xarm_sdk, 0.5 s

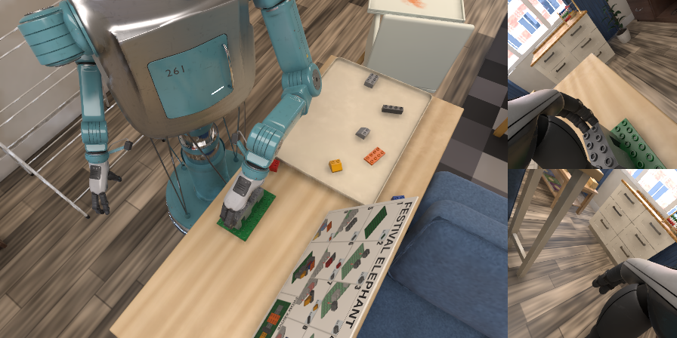R 90 -346 695, 0 0 -100, 77 -64 0, 96, tips 15 -12 123, 21 106 124, 4 106 125. L 408 -44 846, -1 -1 -100, -46 89 0, 63, tips 15 -7 124, 24 -84 125, 6 -84 125. Base. Camera 754 -171 1658, -46 24 -86, 50 87 -3
right.set_servo_cartesian([89.9, -346.4, 694.8, -179.9, 0.0, 50.0])
right.set_gripper_position(850)
right.move_thumb(15.0, -12.0, 123.1)
right.move_index(21.2, 105.7, 124.2)
right.move_middle(4.1, 106.2, 125.3)
left.set_servo_cartesian([407.9, -44.1, 846.4, -179.8, -0.9, -152.3])
left.set_gripper_position(556)
left.move_thumb(14.8, -6.5, 124.2)
left.move_index(24.1, -84.2, 125.0)
left.move_middle(5.9, -84.5, 124.8)
base.move(0.0, 0.0, 0.0)

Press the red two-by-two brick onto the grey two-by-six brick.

right.set_servo_cartesian([89.8, -346.3, 694.9, -179.9, 0.0, 50.0])
right.move_thumb(15.0, -11.9, 123.1)
right.move_index(21.2, 105.6, 124.3)
right.move_middle(4.0, 106.1, 125.3)
left.set_servo_cartesian([407.9, -44.4, 890.1, -179.7, -0.9, -152.3])
left.set_gripper_position(678)
left.move_thumb(14.8, -1.1, 124.2)
left.move_index(24.1, -92.2, 125.0)
left.move_middle(5.9, -92.5, 124.8)
